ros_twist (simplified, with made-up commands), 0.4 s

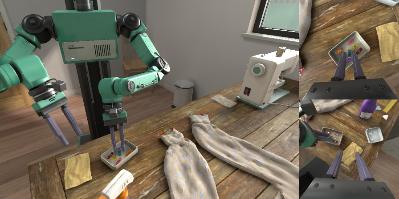R 496 -97 133, 33 31 -89, 68 -73 0, 40. L 482 45 25, 37 -1 -93, -3 -100 0, 17. Camera 964 2 505, -82 27 -50, 31 95 0

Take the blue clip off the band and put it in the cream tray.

right_twist: {linear: {x: 0.000, y: 0.000, z: 0.000}, angular: {x: 0.00, y: 0.00, z: 0.00}}
right_gripper: {position: 0.040}
left_twist: {linear: {x: 0.000, y: -0.001, z: 0.017}, angular: {x: 0.00, y: 0.00, z: 0.00}}
left_gripper: {position: 0.017}
